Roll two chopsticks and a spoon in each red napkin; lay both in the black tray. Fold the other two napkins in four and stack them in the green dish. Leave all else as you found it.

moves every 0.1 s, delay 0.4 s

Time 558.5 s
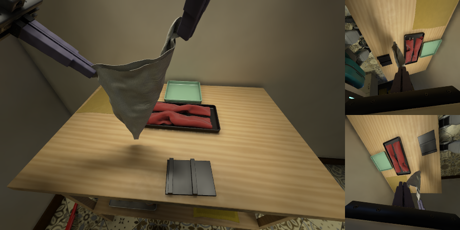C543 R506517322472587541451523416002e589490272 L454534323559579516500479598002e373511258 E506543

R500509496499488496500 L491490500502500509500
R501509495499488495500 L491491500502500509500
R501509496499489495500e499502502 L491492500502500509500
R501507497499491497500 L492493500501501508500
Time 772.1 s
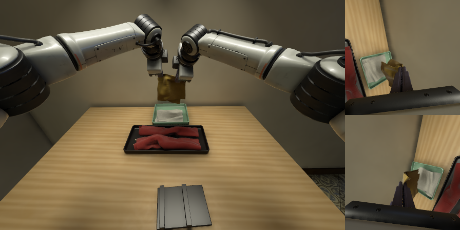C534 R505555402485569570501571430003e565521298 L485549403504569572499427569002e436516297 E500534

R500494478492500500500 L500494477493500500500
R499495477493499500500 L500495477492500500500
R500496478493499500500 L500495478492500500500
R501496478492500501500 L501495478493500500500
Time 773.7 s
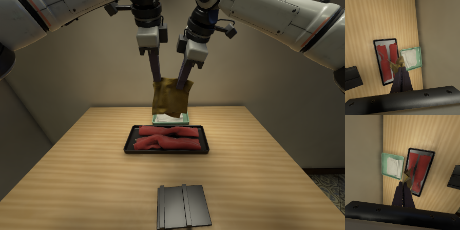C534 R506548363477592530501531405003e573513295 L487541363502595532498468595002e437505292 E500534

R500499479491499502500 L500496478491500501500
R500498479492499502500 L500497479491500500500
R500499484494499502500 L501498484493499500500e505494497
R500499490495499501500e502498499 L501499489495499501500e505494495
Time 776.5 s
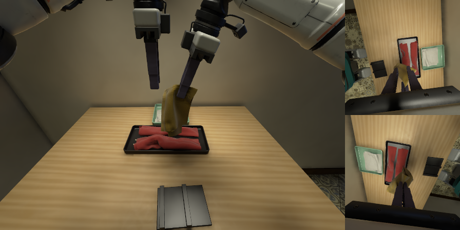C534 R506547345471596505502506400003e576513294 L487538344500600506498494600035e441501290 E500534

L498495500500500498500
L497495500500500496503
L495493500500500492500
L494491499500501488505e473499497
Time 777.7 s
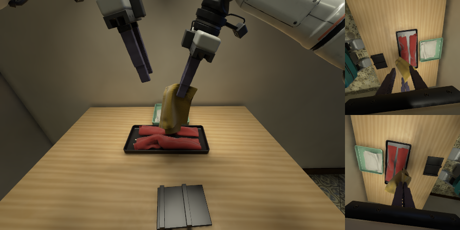C534 R506547345470595505502506400003e577513294 L482532344527596506498495600048e423503288 E500534

R500499500499500503500 L487504500499501486500
R500499500499500503500 L486503500499500485507
R500499500499500503500 L486504500499500485500
R500499500500500503500 L488505500499501485505
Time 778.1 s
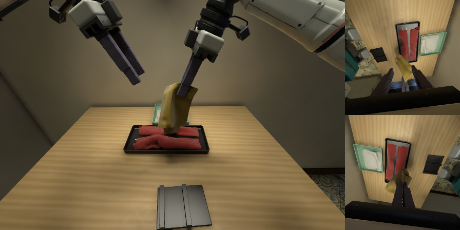C534 R506546345465594504502505400003e579515294 L475533344550586504497497600072e404513286 E500534

R500499500500500503500 L492507500499501485500
R500499500499500503500 L494510500499500486505
R500499500499500503500 L495511500500500486500
R500499500500500503500 L497511500500500485505
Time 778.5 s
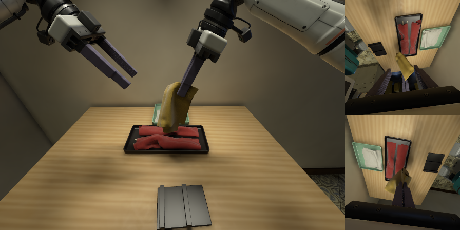C534 R506546345461592503502504400003e581516294 L469535344568573503497499600085e394523282 E500534

R500499500500500503500 L498512499500500485500
R500499500499500503500 L497512500500500485505
R500499500499499503500 L497512500500500485500
R500499500499500503500 L497512500500500485504
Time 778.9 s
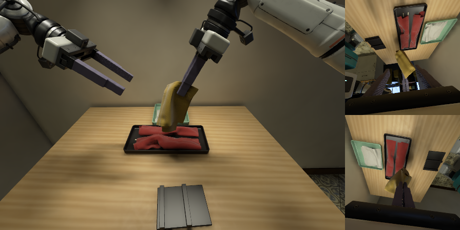C534 R506545345457590503501504400003e583518294 L467539344582557502498500600095e386533278 E500534

R500499500500500503500 L497512500501500486500
R500499500500500503500 L498512500501500486505
R500499500499500503500 L498511500500500486500
R500499500499500502500 L498511500500500486500
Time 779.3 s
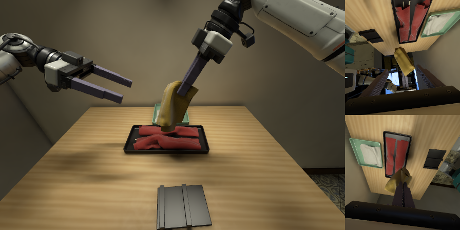C534 R506545345453588502502503400003e584519294 L466543344592539502498500600100e382542275 E500534

R500499500500500502500 L498508500500500489500
L498505500500500493500
L500502500
hold
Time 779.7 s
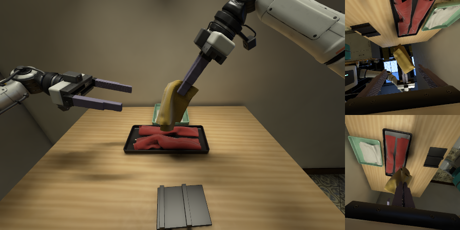C534 R506545345449586501501502400003e586520294 L465548344598519502498500600109e380551271 E500534

hold
hold
hold
hold
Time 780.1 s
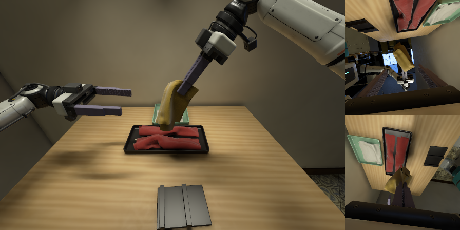C534 R506544345448585501501502400003e586521294 L464551344600507503497500600109e380556270 E500534

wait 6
L500500500500500499500
R500499498500498500500 L500501499499501499500
R500498496500496500500 L501502497498502498500
R500497494500494500500 L502503496496503497500
R500496491500491500500 L503504494495504496497
R500495490500490500500 L504505493495505496500
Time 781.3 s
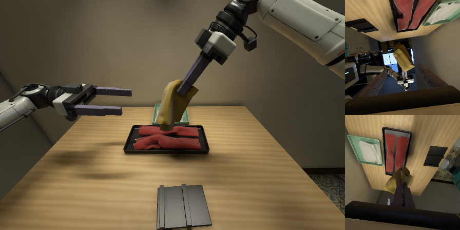C534 R506544344448585501503502400003e586521294 L464551344600507502498500600109e380556270 E500534

R500494490500489500500 L504504493495505495500
R499493489500489500500 L504504493494505495500
R499494489500489500500e494495500 L504505492494505495500
R500494489500489500500e494494500 L504505493494505495500
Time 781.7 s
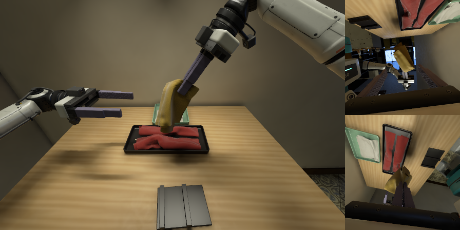C534 R506543341448585494514502401003e585520294 L465553341600501496504507600106e381559271 E500534

R500494489499489500500 L504505493494505495500
R499495489499489500500 L504505493494505495497
R500495489500489500500 L503505492495505496500
R500494489500489500500 L504504493495505496500
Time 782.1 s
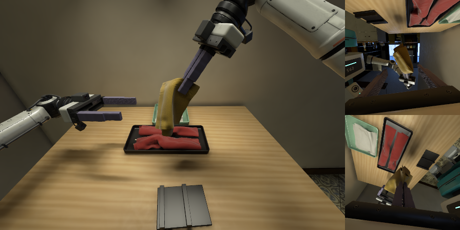C534 R506540337449585487529502404003e582519295 L467554338599494490511514598106e383561272 E500534

R500494489500490500500 L504504493494505495496
R499494489500490500500 L504505493494505495500
R499494489500489500500 L504505492494505495500
R500494490500489500500 L504504493494505495500
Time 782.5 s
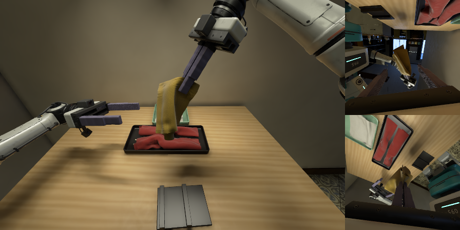C534 R506537331453585477546502411003e578517295 L468557335597485482521522595106e386565274 E500534

R500495491500490500500 L504505493494505495500
R500497493500493500500e496494499 L505505493495505495500
R499498495500496500500e499494498 L506503492495505495497
R500499497500498500500 L511501490497503497497
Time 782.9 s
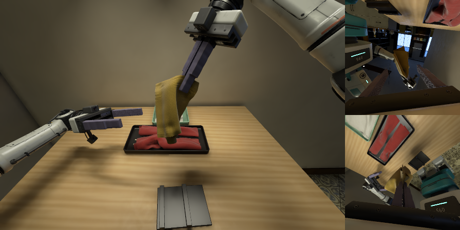C534 R506535327456585471558502419003e575516296 L470559332595477478529528592102e388568274 E500534

L515500489499501499497
L517499490500500500497
L517499491
L513499493
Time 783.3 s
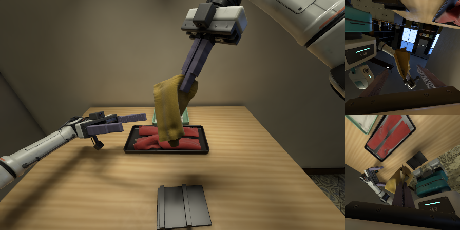C534 R506534325459585467566502425003e573514295 L473561329591468473537533587102e391572275 E500534

L508499495
hold
hold
hold
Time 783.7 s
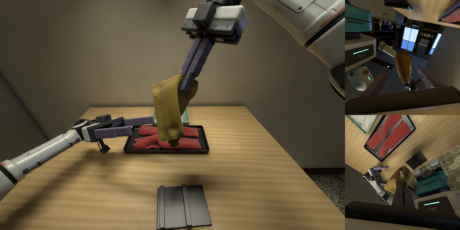C534 R506534324459585467566502425003e573514295 L480560324591468473538533587099e391574274 E500534

L500500500
hold
hold
hold
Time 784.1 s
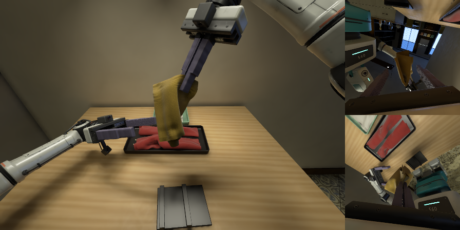C534 R506534324459585467566502425003e573514295 L481560324591468473538533587099e391574273 E500534

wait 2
L502500500500501499500
L504500501500503498500
L506500501500504497500
L509499502500505496500
L510499502500506495500
L511499502500507494500
L511499501500507494500
L511499501500507494500
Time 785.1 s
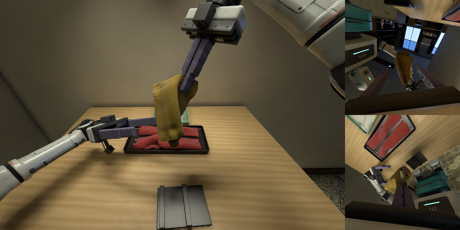C534 R506534324459585467566502425003e573514295 L483560324588465469543531585099e396576277 E500534

L510499502500507494500
L511498501500506495497
L513495496500504497500
L515492492500502499493
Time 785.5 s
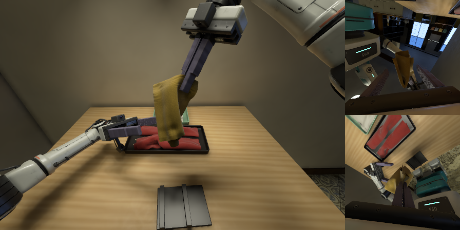C534 R506534324459585467566502425003e573514295 L488559325581457460554527580099e407578284 E500534

L515491491
L514491492
L511493494
L507496496
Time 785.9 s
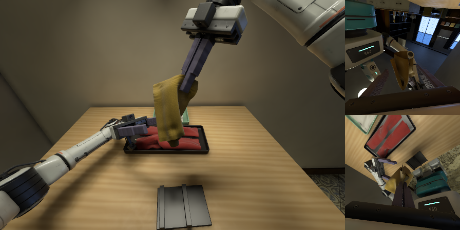C534 R506534324459585467566502425003e573514295 L492558325575452454561523576096e414578287 E500534

L503498498
L501499499500500500497
L500500500500500499497
hold
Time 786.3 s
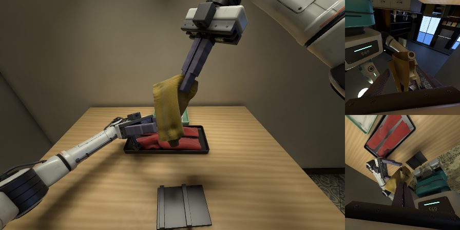C534 R506534324459585467566502425003e573514295 L499554321575452454562523575092e413578286 E500534

hold
hold
hold
L500500500500500501481
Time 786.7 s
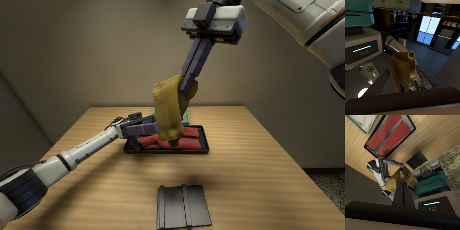C534 R506534324459585467566502425003e573514295 L499554321574452454562523575092e414579286 E500534

hold
hold
hold
L500500500500500500490
L500500500500500500490
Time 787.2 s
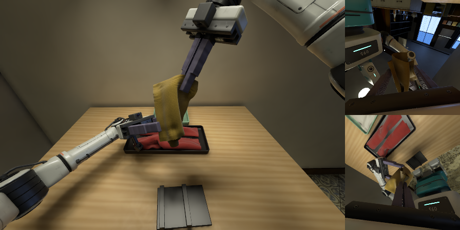C534 R506534324459585467566502425003e573514295 L499554321574452454562523575070e414579286 E500534

L500500500500500500490
L500500500500500500490
hold
hold
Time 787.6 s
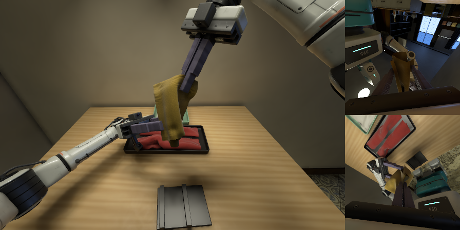C534 R506534324459585467566502425003e573514295 L499554321575452454562523575060e413578286 E500534

L500499500500500500490
L500499500500500500490
L500500500500500499490
L500500500500500500490
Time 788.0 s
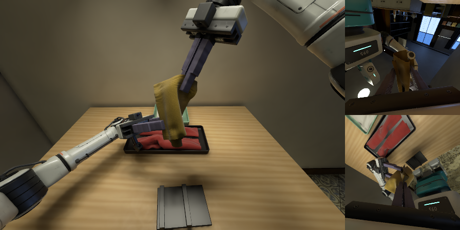C534 R506534324459585467566502425003e573514295 L499554321575452454562523575050e413578286 E500534

L500500500500500500495
hold
hold
hold
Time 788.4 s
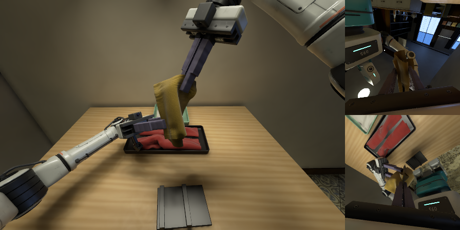C534 R506534324459585467566502425003e573514295 L499554321574452454562523575040e414579286 E500534

L500500500500500500504
hold
L500500500500500500490
L500500500500500500490
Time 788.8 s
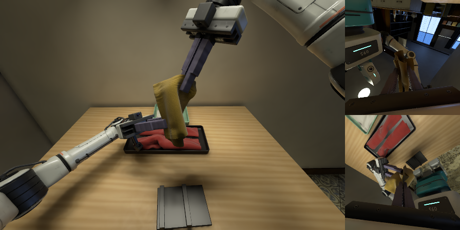C534 R506534324459585467566502425003e573514295 L499554321574452454562523575032e413579286 E500534

L500500500500500500490
hold
hold
L500500500500500500490
L500500500500500500490
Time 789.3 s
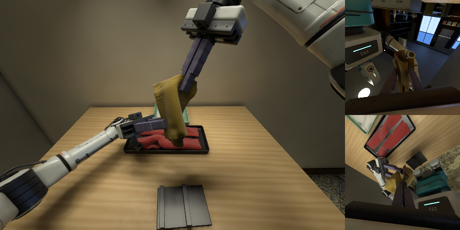C534 R506534324459585467566502425003e573514295 L499554321574452454562523575036e414579286 E500534

L500500500500500500490
hold
L500500500500500500504
L500500500500500500492
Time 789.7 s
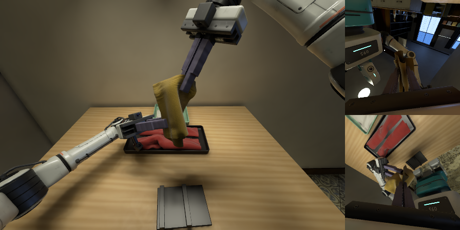C534 R506534324459585467566502425003e573514295 L499554321574452454562523575026e414579286 E500534

L500499500500500500492
L500499500500500500492
hold
hold
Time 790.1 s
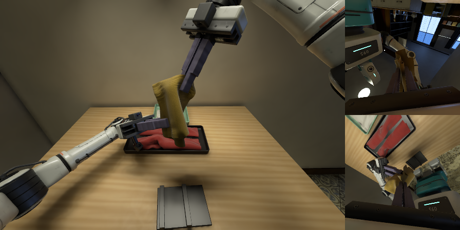C534 R506534324459585467566502425003e573514295 L499554321574452454562523575016e414579286 E500534

hold
L500500500500500500495
hold
hold
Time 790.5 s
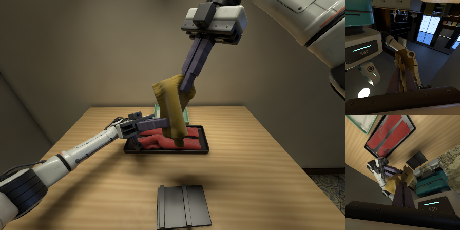C534 R506534324459585467566502425003e573514295 L499554321574452454562523575007e413578286 E500534

hold
hold
hold
hold
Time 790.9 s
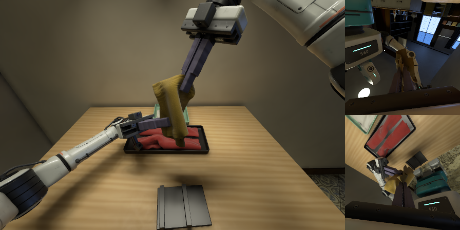C534 R506534324459585467566502425003e573514295 L499554321574452454562523575003e413578286 E500534

hold
hold
hold
hold
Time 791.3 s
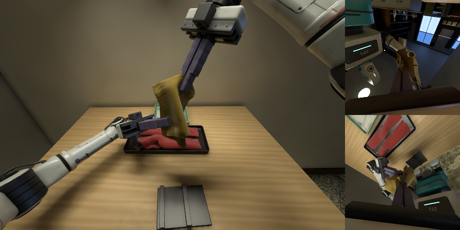C534 R506534324459585467566502425003e573514295 L499554321574452454562523575003e413578286 E500534

hold
hold
hold
hold
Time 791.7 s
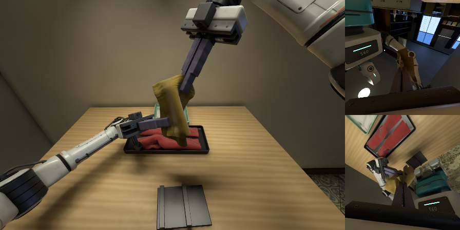C534 R506534324459585467566502425003e573514295 L499554321574452454562523575003e413578286 E500534

hold
hold
L500499500500500500517
hold
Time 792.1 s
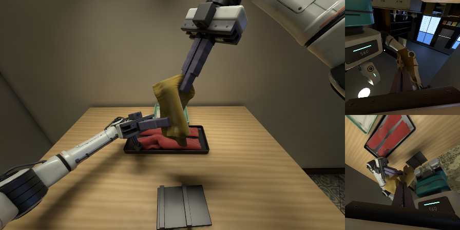C534 R506534324459585467566502425003e573514295 L499554321574452454562523575003e413578286 E500534

L500500500
hold
hold
hold
L500500500500500500525
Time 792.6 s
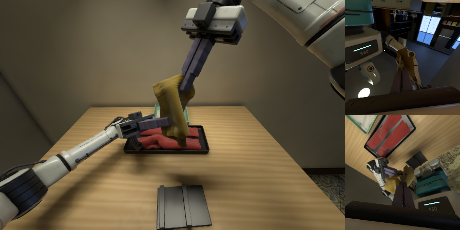C534 R506534324459585467566502425003e573514295 L499553321574452454562523575004e413578286 E500534

hold
hold
hold
L500500500500500500525
